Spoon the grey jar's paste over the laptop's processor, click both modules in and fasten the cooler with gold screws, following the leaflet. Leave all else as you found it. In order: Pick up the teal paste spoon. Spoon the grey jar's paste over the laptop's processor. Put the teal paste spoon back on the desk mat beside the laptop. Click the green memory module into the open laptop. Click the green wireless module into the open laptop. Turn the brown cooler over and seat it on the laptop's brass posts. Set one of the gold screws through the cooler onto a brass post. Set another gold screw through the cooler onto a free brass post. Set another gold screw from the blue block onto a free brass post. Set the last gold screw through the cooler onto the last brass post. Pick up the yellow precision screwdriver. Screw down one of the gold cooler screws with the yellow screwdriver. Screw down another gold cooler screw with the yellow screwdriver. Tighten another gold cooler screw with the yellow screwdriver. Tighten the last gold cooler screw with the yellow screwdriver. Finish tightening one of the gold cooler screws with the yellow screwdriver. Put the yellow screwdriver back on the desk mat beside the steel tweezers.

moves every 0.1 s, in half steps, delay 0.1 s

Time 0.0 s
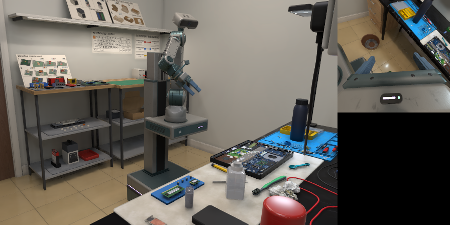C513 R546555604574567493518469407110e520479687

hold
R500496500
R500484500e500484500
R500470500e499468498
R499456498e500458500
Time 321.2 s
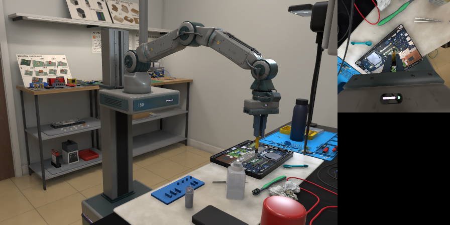C513 R586573469500600500403500478010e529482529

R499510503
R498508501
R500506500
hold
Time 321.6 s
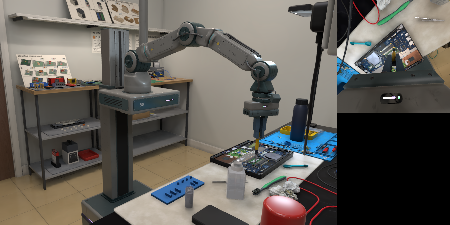C513 R586574469500600499402500478010e530482529

hold
R497504499500544500500
R494506499502590499500
R496506501502610499500e520502518
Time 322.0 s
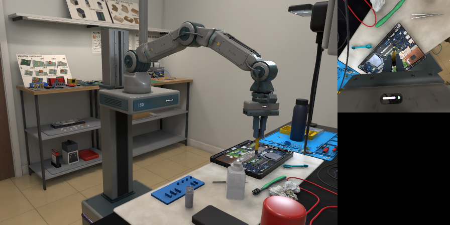C513 R586574469500600500400500499010e530482529

R496506501503610501500
R497504502501610502500
R495506503502612499500
R495506503502612499500
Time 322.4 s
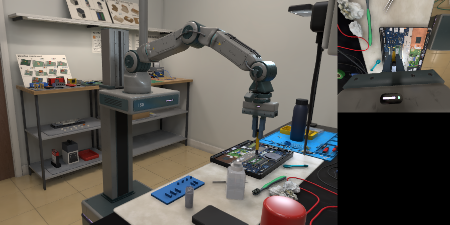C513 R585574469500600500429500571010e533482532

R498506504503612501500
R499506506503612501500
R499506506503612501500e520508525
R497506507502610499500
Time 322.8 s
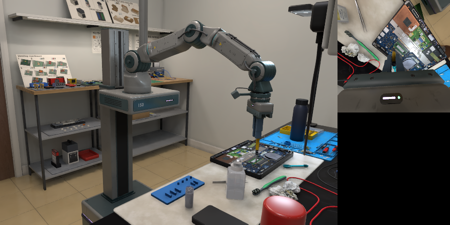C513 R585574470500600499502501600010e536482536

R501506504503610501500
R502506506503612501500
R503506505503612501500
R502506506502612499500
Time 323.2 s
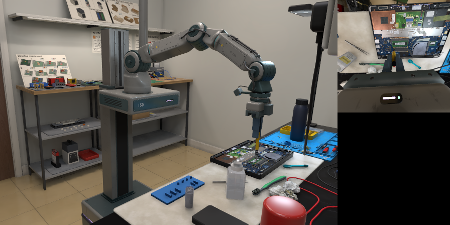C513 R585574471500600499574500568010e539483540

R503506505502612499500
R502506503503612498500
R504506499504610499500e513524513
R504506499504610499500
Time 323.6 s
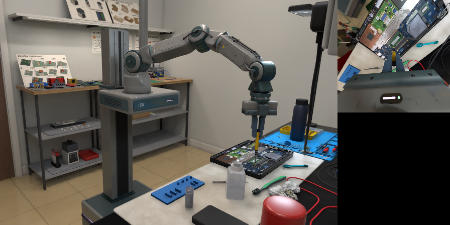C513 R585574471500600499600500494010e542485543

R507506500503612501500
R504506499502612499500
R503506498502612499500
R503506498502612499500
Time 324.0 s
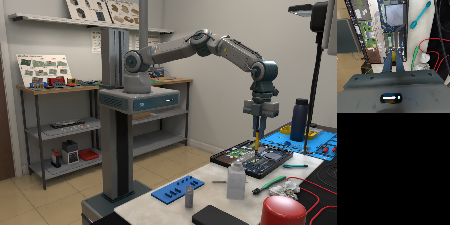C513 R586574471500600500565500424010e545489544

R502506496502612499500e508520509
R501506497502610499500
R499506496502604499500
R500504500500566500500
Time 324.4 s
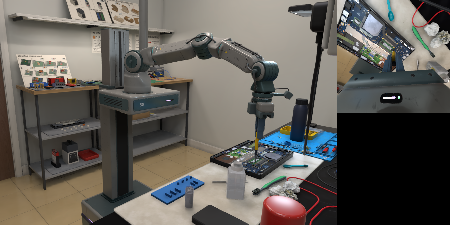C513 R587574470500600500491500400010e546493545

R500500500500526500500
R500496500
R498494501500494500500
R499494503498456501500
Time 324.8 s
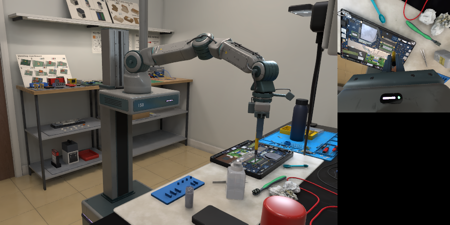C513 R587574470500600500471500404010e546493546

R501496504498416501500e499492503
R501498504498394501500
R498500504498390501500
R497498502500390500500
